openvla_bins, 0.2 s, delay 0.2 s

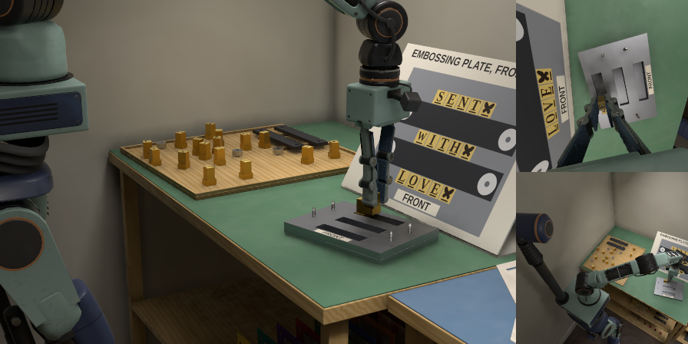R 194 32 1419, 0 96 29, -72 20 -67, 15. Base. Camera 498, -2 -96 -28

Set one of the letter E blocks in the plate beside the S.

128 133 130 128 128 128 1 128 128 128
